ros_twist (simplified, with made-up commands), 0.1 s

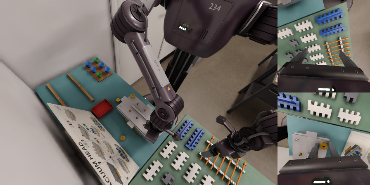R 477 67 107, 0 0 -100, 100 8 0, 34. L 401 331 182, 0 0 -100, -82 57 0, 110. Base. Camera 690 57 740, -51 -23 -83, -53 84 9

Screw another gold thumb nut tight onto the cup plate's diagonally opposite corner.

right_twist: {linear: {x: -0.006, y: -0.002, z: 0.001}, angular: {x: 0.00, y: 0.00, z: 0.00}}
right_gripper: {position: 0.015}
left_twist: {linear: {x: 0.000, y: 0.000, z: 0.000}, angular: {x: 0.00, y: 0.00, z: 0.00}}
left_gripper: {position: 0.110}
cmd_vel: {linear: {x: 0.000, y: 0.000}, angular: {z: 0.00}}
